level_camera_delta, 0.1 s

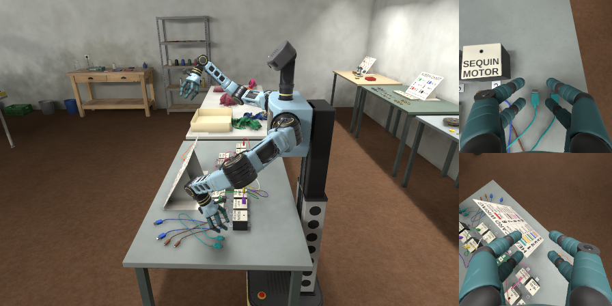R -258 385 1611, -42 83 -38, -68 0 73, 40, tips 19 -28 131, 19 28 131, -19 28 131, -19 -28 131. L -47 805 969, 49 87 -7, -15 0 -99, 32, tips 19 24 131, 19 -24 131, -19 -24 131, -19 24 131. Base. Camera 888, -1 43 90, 100 2 0

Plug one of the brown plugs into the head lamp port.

R500500500500500500499m500499499r500500500 L499510500500502500501t500501500i500500500m500500500r500500500 B500500500
